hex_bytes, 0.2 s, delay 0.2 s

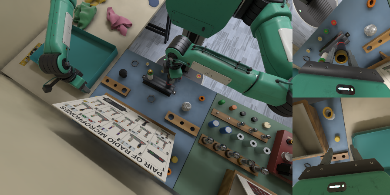R -344 596 267, -1 100 0, -84 -1 54, 58. L 100 596 316, 1 100 -1, 14 -1 -99, 39. Base. Camera 745, -4 94 33, 100 4 0

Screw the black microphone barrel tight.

8008008008008008007948008008007FF80394B83E800800800
